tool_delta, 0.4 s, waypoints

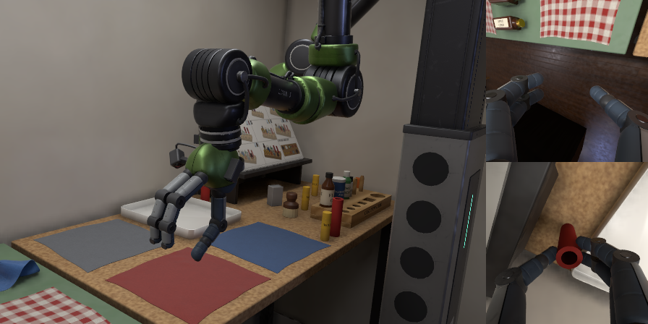R -106 321 1426, 1 100 0, -2 0 -100, 21, tips 0 -19 145, 12 19 147, -12 20 146. L -70 224 557, -32 86 -40, 54 52 67, 60, tips 0 39 145, 12 -38 146, -12 -38 146. Base. Camera 1226, 1 19 98, 100 -6 0

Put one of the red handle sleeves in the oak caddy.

R506507449500500500485t500507498i500492498m500495499 L500500500500500500501t500500500i500500500m500500500 B500500500
